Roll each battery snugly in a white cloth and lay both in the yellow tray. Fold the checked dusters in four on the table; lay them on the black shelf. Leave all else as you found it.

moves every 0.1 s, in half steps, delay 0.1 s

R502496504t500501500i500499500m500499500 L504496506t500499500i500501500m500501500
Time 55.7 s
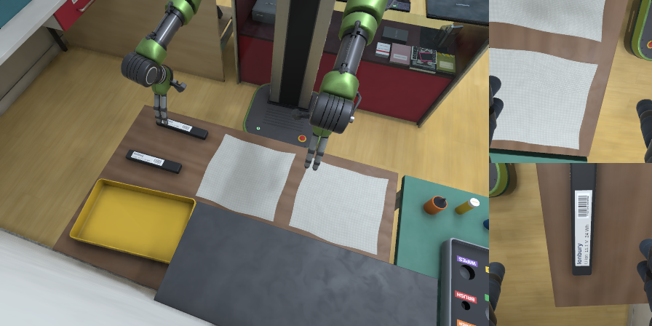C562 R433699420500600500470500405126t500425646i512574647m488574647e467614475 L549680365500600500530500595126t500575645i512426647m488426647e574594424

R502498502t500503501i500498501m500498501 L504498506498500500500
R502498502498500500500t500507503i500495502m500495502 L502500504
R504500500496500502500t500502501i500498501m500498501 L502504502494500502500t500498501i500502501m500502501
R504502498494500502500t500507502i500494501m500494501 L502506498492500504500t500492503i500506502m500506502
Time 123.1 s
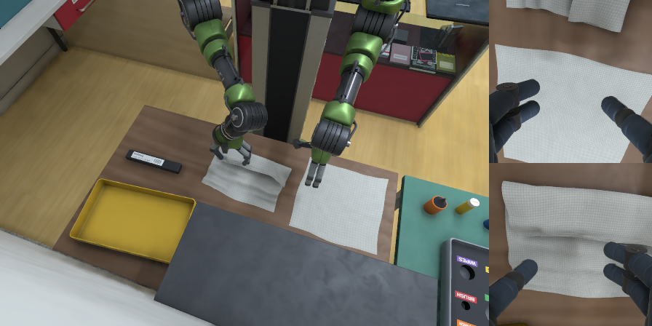C562 R488707370507600499599493485065t500459646i512540647m488540647e469627444 L551704353493598480530521593060t500539646i512462646m488462647e583625423

R520500510500440502500m500501500 L532494513496500500500
R520500510500440502500 L532494511494500500500
R520498510498440502500t500499500i500501500m500501500 L530494511
R520498510498440502500m500501500 L530494513496500500500
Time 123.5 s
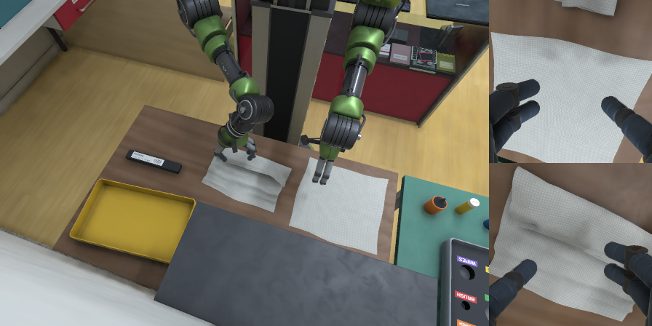C562 R491708371505600501598495519066t500458646i512541647m488541647e467627446 L556703355493597478530523593060t500539646i512462647m488462647e584624429

R518500510498440502500 L528494511496500500500
R520500510498442502500 L528496513
R520500508498442502500t500499500i500501500m500501500 L526496514496500500500
R520500510498440502500 L526496512
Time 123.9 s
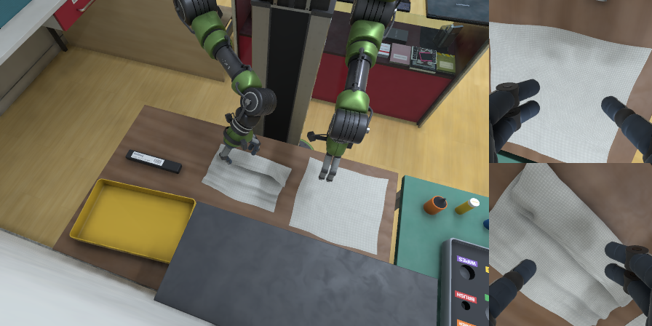C562 R494708372503600502586496550067t500457646i512541647m488541647e464626450 L561702356492597476529525592060t500539646i512462646m488462647e584623433

R518498508498440502500m500501500 L526496514
R518498508496440502500 L524496512498500502500
R518498508496440502500t500499500i500501500m500501500 L520496512
R518500508496444502500 L518498512498500500500
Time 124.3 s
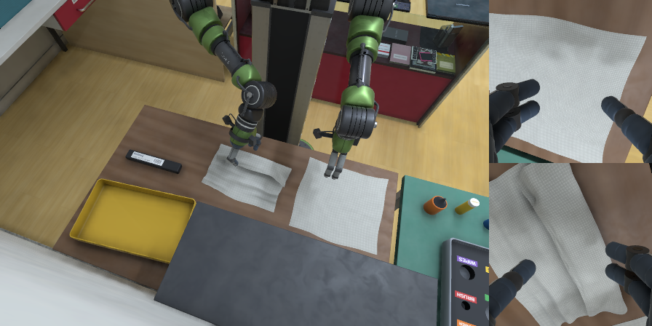C562 R497707373501600501565498576068t500457646i512542647m488542646e461626453 L565702358492596475529527592060t500539646i512462646m488462647e583622437

R516500508498450500500 L516498510
R514500506498458500500 L512500508
R510500504498468500500 L508500506
R506500502498480500500
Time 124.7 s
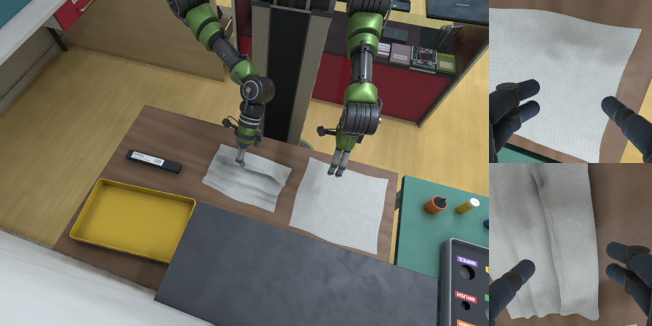C562 R500707374500600500541500591069t500456646i512542647m488542646e458625456 L568702360492596474529527592060t500539646i512462646m488462647e582621440

hold
L502498502
hold
hold
L500500502
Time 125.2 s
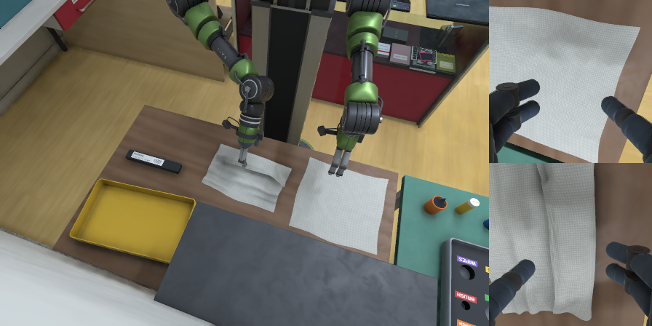C562 R500708374500600500535500594069t500456646i512542647m488542646e458625457 L568701360492596474529527592060t500539646i512462646m488462647e582621440

R500500502t500501500
R502504504
R504508506500502500500i500499500m500499500
R504516508500504500500t500505500i500496500m500496500
R506520508t500501500i500499500m500499500
R506526508502506500500t500507500i500495500m500495500
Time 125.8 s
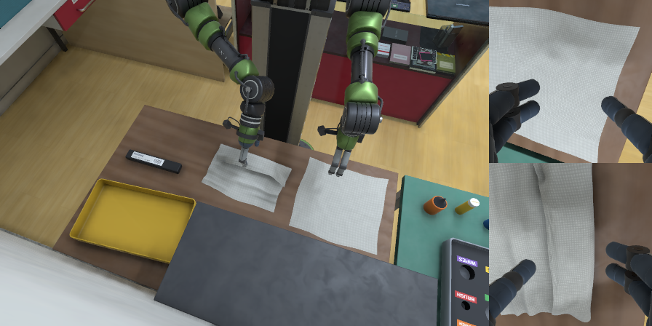C562 R501709375500600500536500593067t500458646i512542647m488541646e458625456 L568702360492596474529527592060t500539646i512462646m488462647e582621440

R506530508t500502500i500498500m500498500
R504532508500504500500t500505500i500496500m500496500
R502532506t500501500i500498500m500498500
R502532502t500503500i500498500m500498500
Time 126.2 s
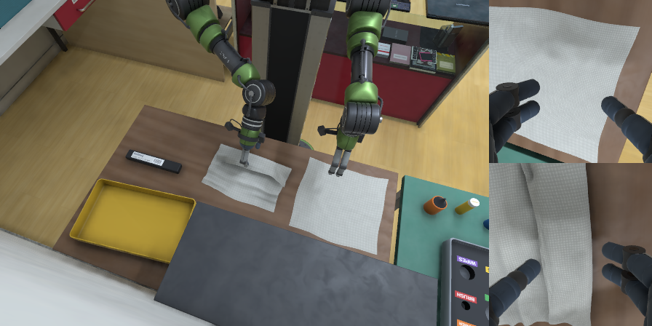C562 R502713376500600500538500592059t500462646i512538647m488538647e458625455 L568702360492596474529527592060t500539646i512462646m488462647e582621440

R502532502t500499500
R500530500
R500526500t500499500
R500520500
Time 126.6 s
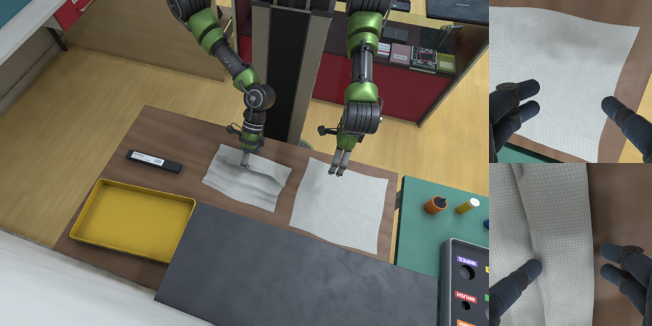C562 R502719376500600500539500592057t500463646i512537647m488537647e460626453 L568702360492596474529527592060t500539646i512462647m488462647e582621440

R500514502
R500508502
hold
hold
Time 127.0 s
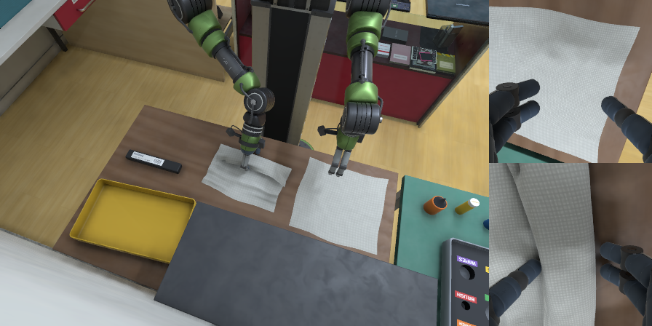C562 R502722376500600500539500592057t500463646i512537647m488537647e460626452 L568702360492596474529527592060t500539646i512462646m488462647e582621440

hold
Rt500503500i500497500m500497500
Rt500511500i500489500m500489500
Rt500512500i500488500m500488500
Rt500512500i500488500m500488500
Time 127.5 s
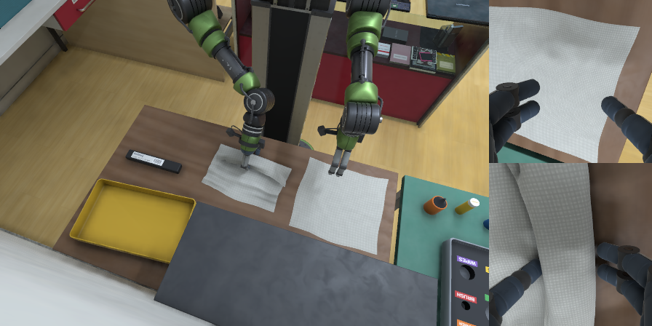C562 R502722377500600500539500592047t500468646i512531647m488531647e460626452 L568702360492596474529527592060t500539646i512462646m488462647e582621440

Rt500506500i500495500m500495500
Rt500509497i500493498m500494498
Rt500516494i500487496m500488496
Rt500519493i500484495m500485495
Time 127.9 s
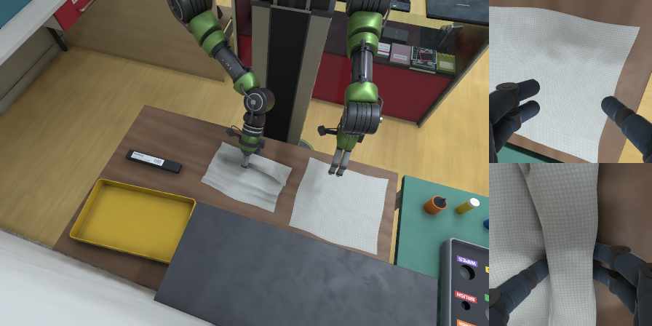C562 R502722376500600500539500592036t500473646i512527647m488526647e460626452 L568702360492596474529527592060t500539646i512462646m488462647e582621440

Rm500485496
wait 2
R500492498502500500500
R498482496
R498466494504500498500
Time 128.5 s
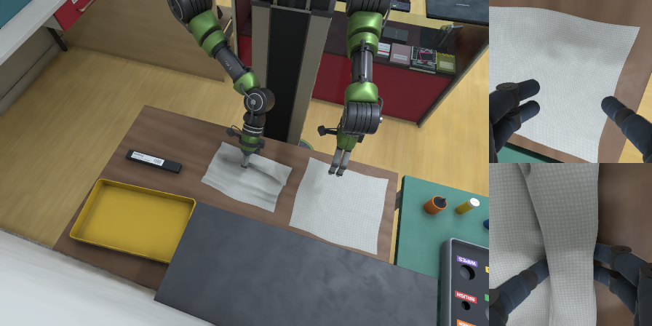C562 R502722376500600500539500592036t500474645i512527647m488526647e460626452 L568702360492596474529527592060t500539646i512462646m488462647e582621440

R498452492504500498500
R498438490506500498500
R498428490506500498500
R498424492508502496500
